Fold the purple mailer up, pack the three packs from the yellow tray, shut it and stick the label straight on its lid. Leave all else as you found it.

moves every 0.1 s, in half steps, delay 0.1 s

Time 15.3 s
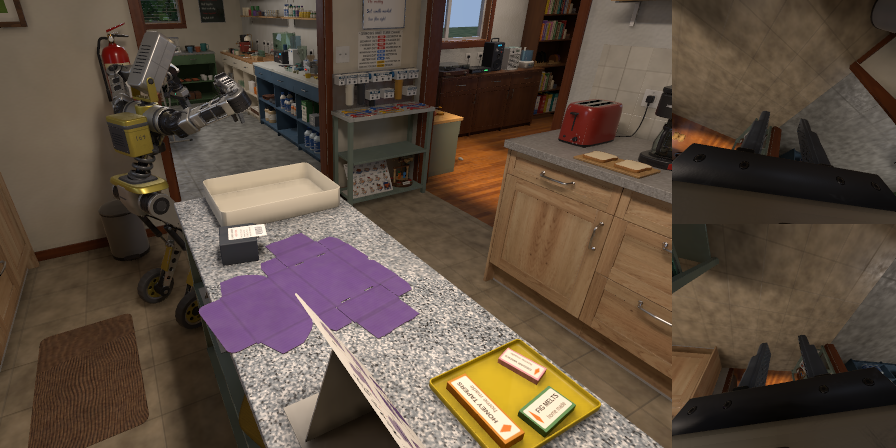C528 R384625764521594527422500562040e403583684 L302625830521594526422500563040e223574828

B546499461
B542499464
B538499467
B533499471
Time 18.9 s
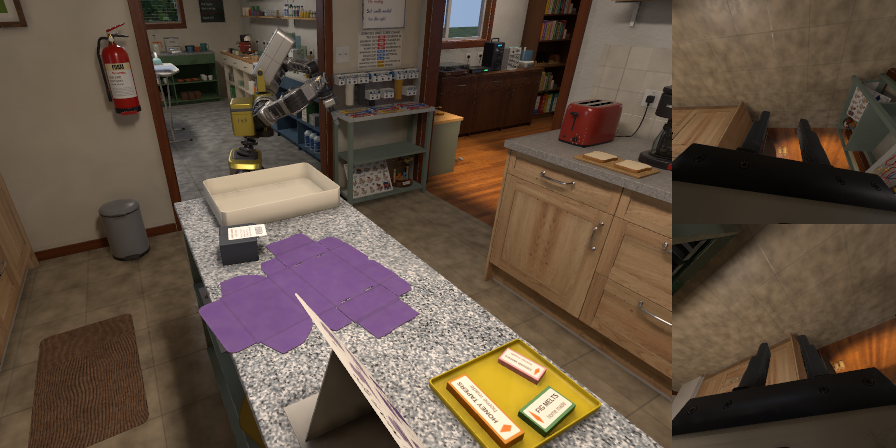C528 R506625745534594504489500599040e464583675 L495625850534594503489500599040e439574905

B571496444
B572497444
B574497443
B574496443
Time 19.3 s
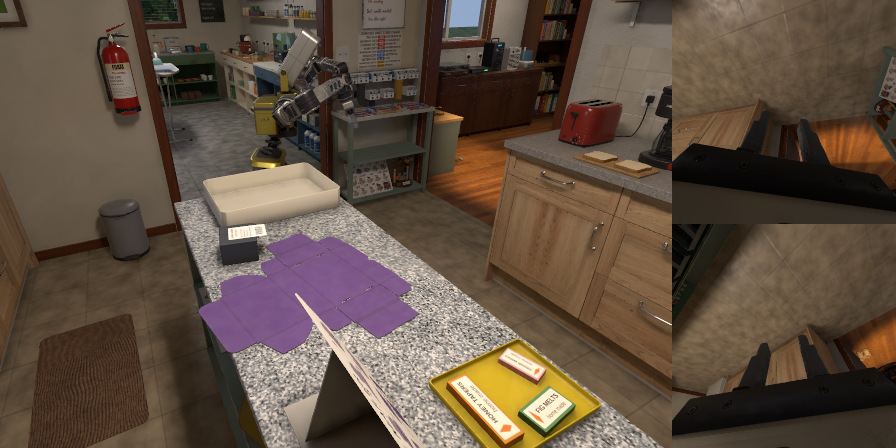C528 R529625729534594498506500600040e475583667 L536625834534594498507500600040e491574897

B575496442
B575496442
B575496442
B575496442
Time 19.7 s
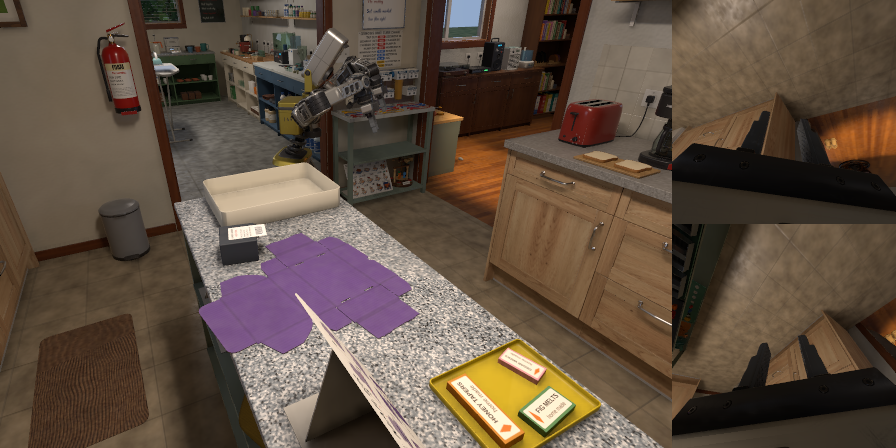C528 R550625708533594492524500597040e486583657 L576625810533594491524500597040e543574881

B575496442
B574496442
B574496442
B573496443
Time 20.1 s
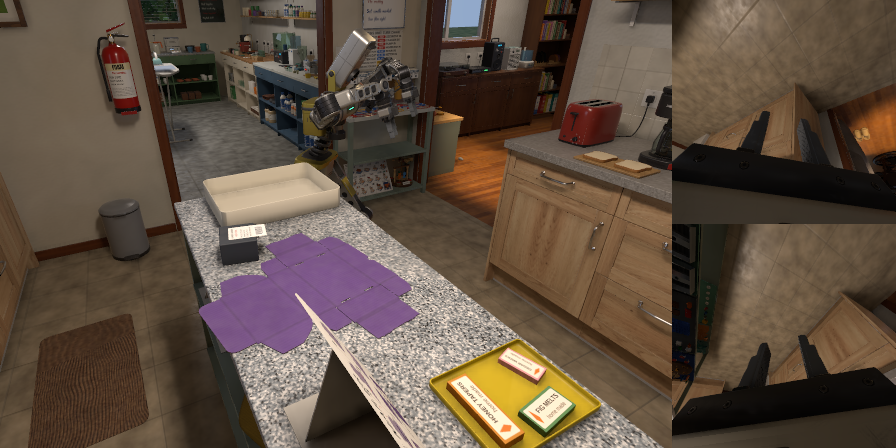C528 R567625684531594486541500591040e495583645 L610625779531594486541500591040e590574855

B572496444
B571496445
B570496445
B569497446
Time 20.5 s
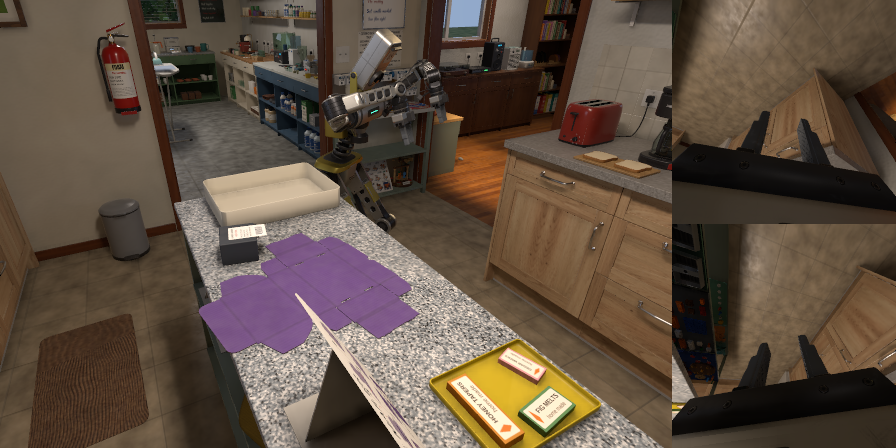C528 R578625658528594481556500583040e501583632 L637625744528594481556500583040e631574822

B568497448
B566497450
B564497451
B561497452
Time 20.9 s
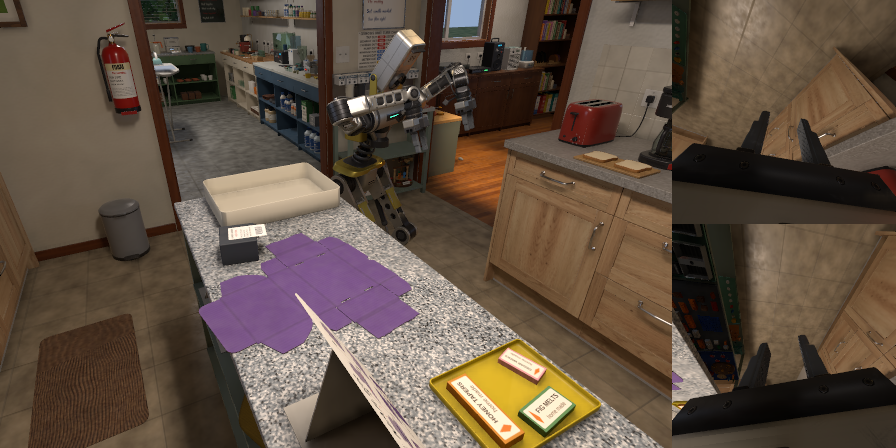C528 R585625632525594477568500573040e504583619 L657625708525594476569500573040e663574787

B559498453
B557498455
B555498457
B553498460
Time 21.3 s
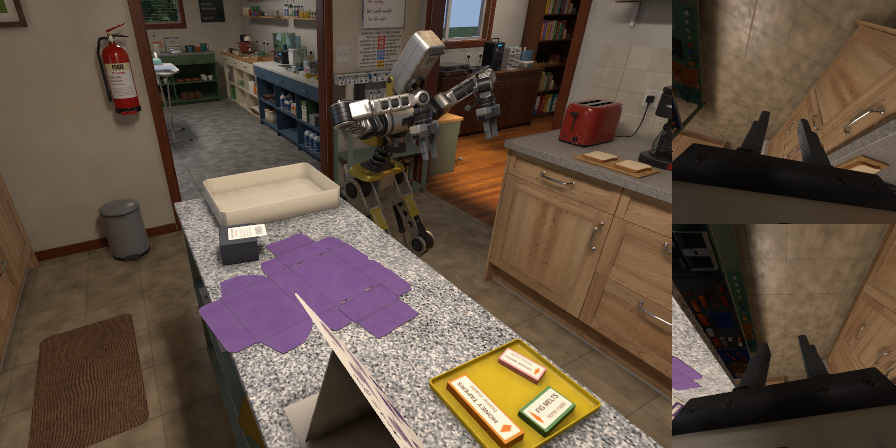C528 R588625609521594474578500563040e506583608 L670625674521594473578500562040e686574752

B550498462
B547498464
B544499465
B541499468
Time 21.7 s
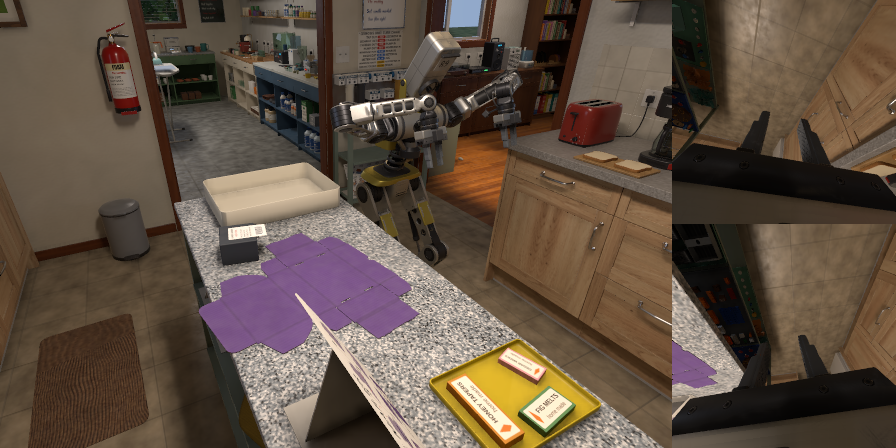C528 R587625590518594471585500553040e506583599 L676625645518594471585500553040e701574721

B538499471
B535499473
B532499475
B528500478
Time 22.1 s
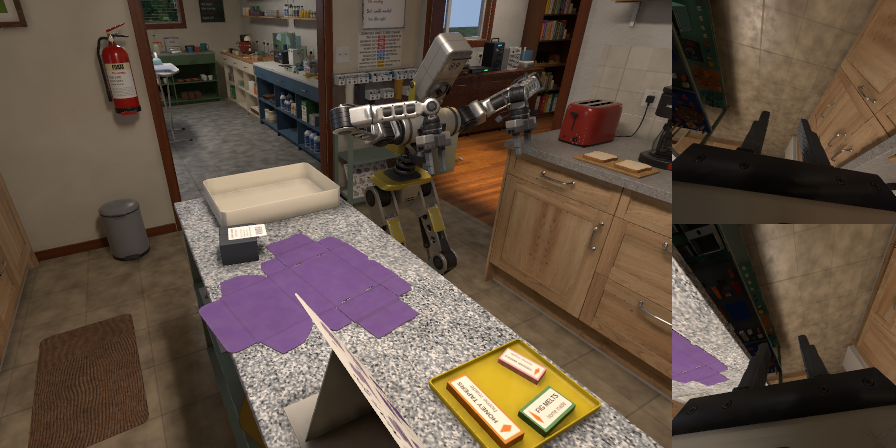C528 R585625575515594470589500545040e505583592 L679625622515594469589500545040e710574697

B525500481
L501500503 B521500483
R502500501 L501500503 B518500486
B514500489
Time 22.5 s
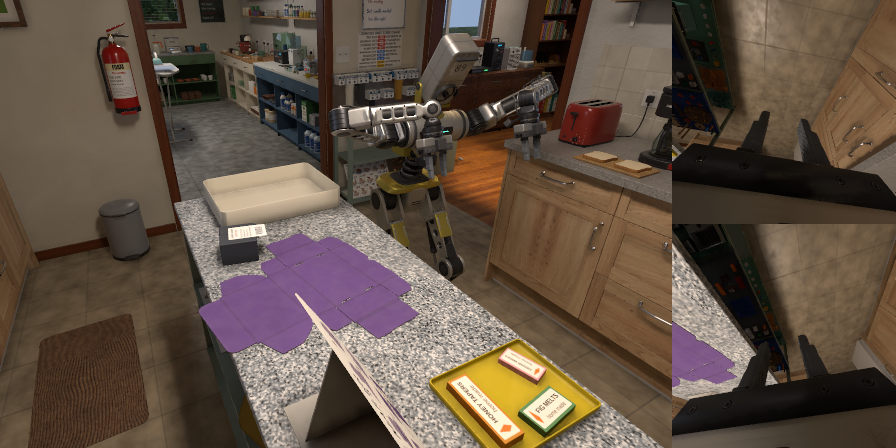C528 R583625566514594469592500540040e505583587 L680625608513594469592500540040e715574682

B511500492
B507500494
B504500497
hold
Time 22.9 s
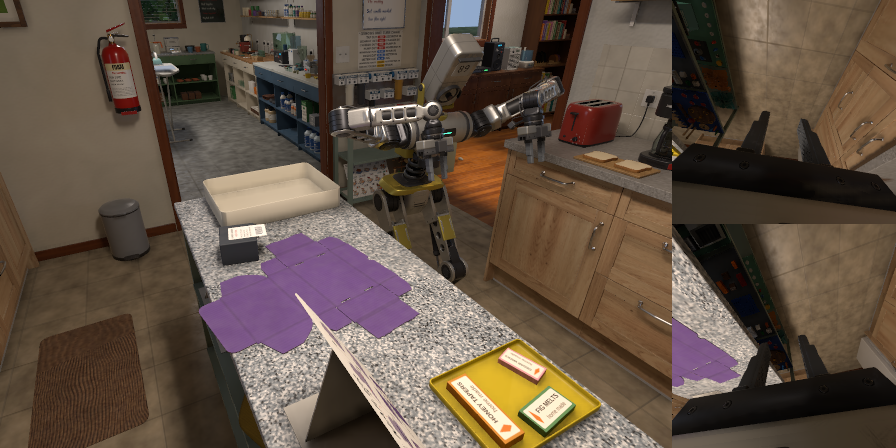C528 R583625563513594469592500538040e505583586 L680625602513594468593500538040e716574677

hold
hold
B503500500
B509500499
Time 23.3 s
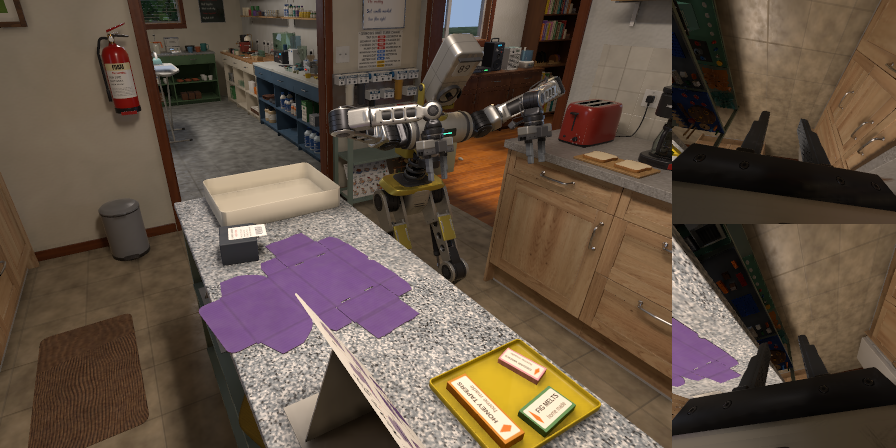C528 R583625562513594469593500538040e505583585 L680624602513594468593500538040e717574677

B517500497
B525500496
B533500495
B541500494
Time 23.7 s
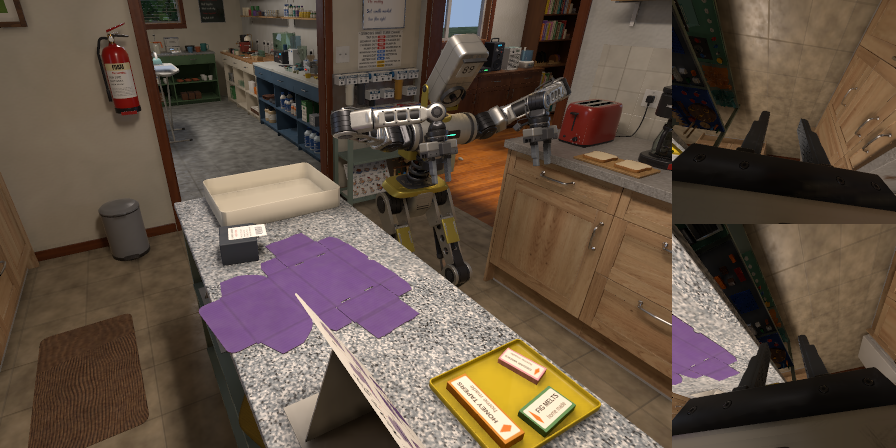C528 R586624553513594468593500537040e508583577 L683624591512594468593500537040e720574666

B548500493
B553499492
B558499491
B563499491
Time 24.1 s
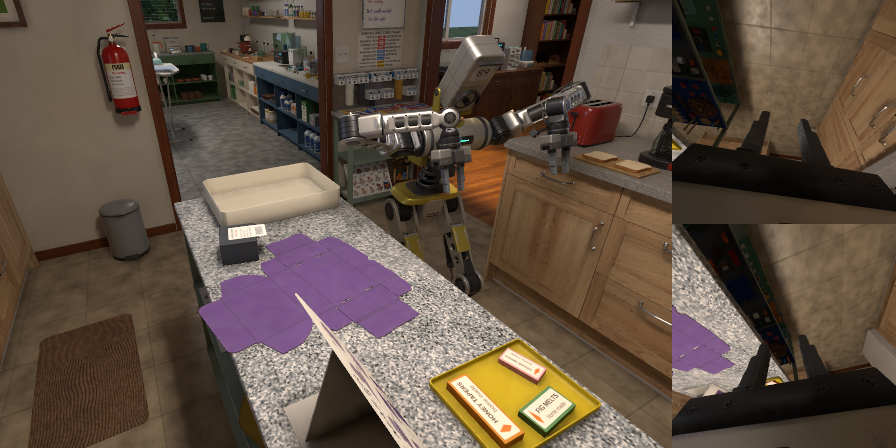C528 R591625532512594468594500535040e514583558 L690624568512594468594500534040e729574641

B566500491
B568500490
B569499490
B569499490
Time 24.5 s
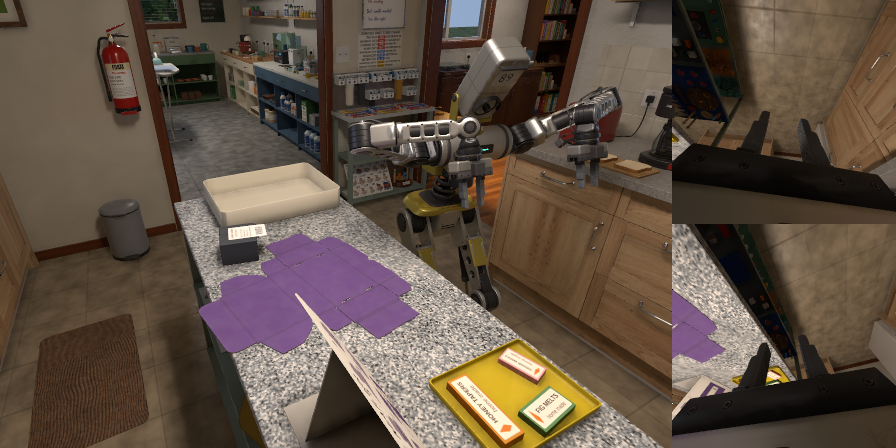C528 R598625504511594468595500532040e521583532 L697625537511594467595500531040e738574609

B568499490
B567500490
B564500490
B560499491
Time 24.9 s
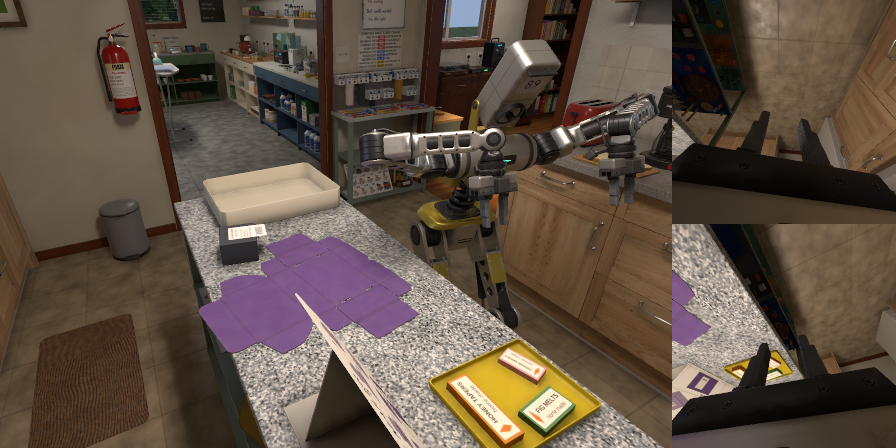C528 R603625476510594468596500529040e528583507 L704625506509594467596500529040e747574577

B555499492
B550500493
B543500494
B536500495
